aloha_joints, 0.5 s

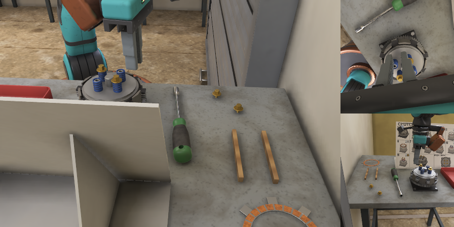R joints -25 -3 106 1 77 129, 567 233 133, 0 1 -100, 97 -26 0, 16. Camera 1064 284 391, -79 2 -61, 3 100 0
[-0.428, -0.060, 1.854, 0.009, 1.343, 2.258, 0.14]

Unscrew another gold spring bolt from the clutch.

[-0.368, -0.056, 1.891, -0.002, 1.302, 2.556, 0.14]
